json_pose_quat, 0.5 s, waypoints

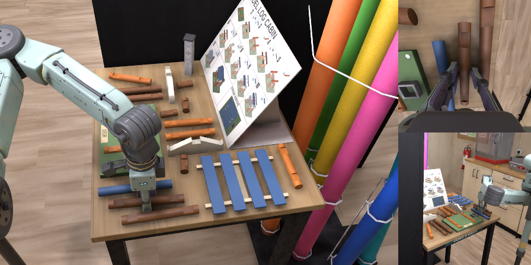R 508 135 22, 0 0 -100, 3 -100 0, 29. Base. Camera 569 -360 773, 8 68 -73, 100 -8 3
{"arm": {"position": [0.508, 0.135, 0.022], "rotation": [0.000, -1.000, -0.017, 0.000], "gripper": 0.029}, "base": [0.000, 0.000, 0.000]}

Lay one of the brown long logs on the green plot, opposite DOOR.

{"arm": {"rotation": [0.000, -1.000, -0.020, 0.000], "gripper": 0.000}}
